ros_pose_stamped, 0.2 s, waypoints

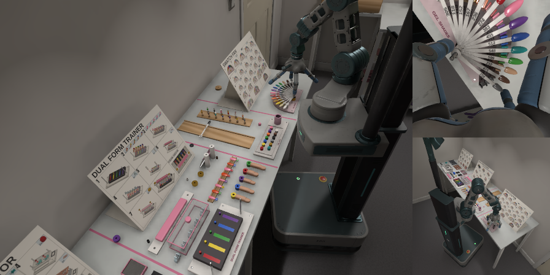R 154 -348 854, 0 0 -100, 1 -100 0, 132, tips 0 -75 157, 122 0 140, 0 76 157, -122 0 140. Base. Camera 405 1003 1721, 15 -72 -68, -99 -11 -10
pose: {position: {x: 0.1540, y: -0.3484, z: 0.8540}, orientation: {x: 1.000, y: 0.006, z: 0.001, w: 0.002}}
gripper: {position: 0.1319}
thumb: {thumb_x: 0.0000, thumb_y: -0.0751, thumb_z: 0.1573}
index: {index_x: 0.1221, index_y: 0.0000, index_z: 0.1399}
middle: {middle_x: 0.0000, middle_y: 0.0758, middle_z: 0.1575}
ring: {ring_x: -0.1218, ring_y: 0.0000, ring_z: 0.1402}
base: {forward: 0.0000, left: 0.0000, turn_left: 0.000}

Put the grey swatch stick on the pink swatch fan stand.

pose: {position: {x: 0.1538, y: -0.3485, z: 0.8526}, orientation: {x: 1.000, y: 0.006, z: 0.001, w: 0.002}}
gripper: {position: 0.1303}
thumb: {thumb_x: 0.0000, thumb_y: -0.0746, thumb_z: 0.1575}
index: {index_x: 0.1221, index_y: 0.0000, index_z: 0.1401}
middle: {middle_x: 0.0000, middle_y: 0.0743, middle_z: 0.1576}
ring: {ring_x: -0.1221, ring_y: 0.0000, ring_z: 0.1399}
base: {forward: 0.0003, left: 0.0000, turn_left: -0.001}
